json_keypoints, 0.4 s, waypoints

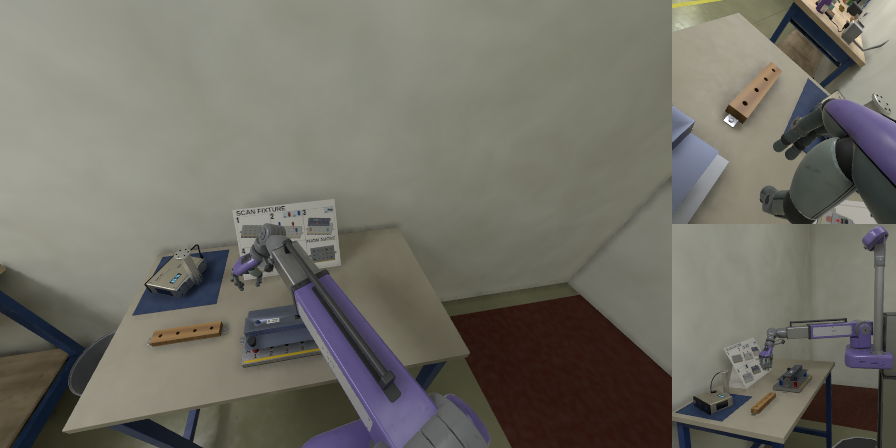R 621 295 139, -2 0 -100, 12 99 0, 37, tips 15 21 122, 24 73 123, 7 74 122, -9 31 79, -18 32 70. Base. Head -16 39. Camera 40 151 839, 74 -22 -63, -28 -96 0
{"arm": {"points": [623.3, 294.6, 259.2, 617.9, 266.1, 139.2, 624.5, 323.0, 139.1], "thumb": [14.7, 21.3, 122.2], "index": [24.2, 73.2, 123.0], "middle": [6.6, 74.0, 122.4], "ring": [-9.0, 31.3, 78.6], "little": [-17.9, 32.2, 69.8]}, "base": [0.0, 0.0, 0.000], "head": [-0.285, 0.686]}

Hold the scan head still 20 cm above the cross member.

{"arm": {"points": [622.2, 292.0, 260.4, 617.0, 263.8, 140.4, 623.7, 320.9, 140.4], "thumb": [14.6, 21.4, 122.3], "middle": [6.6, 74.1, 122.4], "ring": [-9.0, 31.2, 78.1], "little": [-17.7, 32.5, 70.4]}, "base": [19.6, 31.1, 0.000]}
